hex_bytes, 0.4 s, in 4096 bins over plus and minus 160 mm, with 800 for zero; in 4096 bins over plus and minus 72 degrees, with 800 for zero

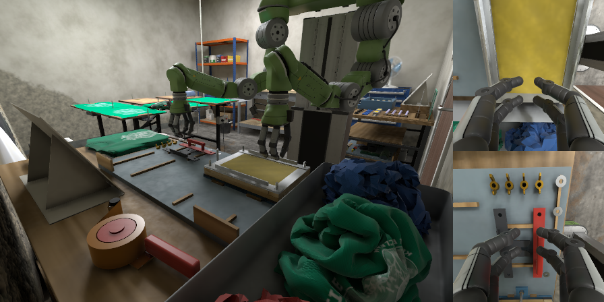R -203 258 976, 0 100 0, 64 0 76, 25, tips 18 -21 147, 18 21 147, -18 21 147, -18 -21 147. L 144 232 631, 0 100 0, 65 0 76, 17, tips 18 16 146, 18 -17 146, -18 -17 146, -18 16 146. Base. Camera 356, 0 33 94, 100 1 0

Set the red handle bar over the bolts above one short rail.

7FC7FA801800800800CC38008008008008008008008008008008008007FB7FA803800800800DDD80080080080080080080080080080080080068E9F97FF
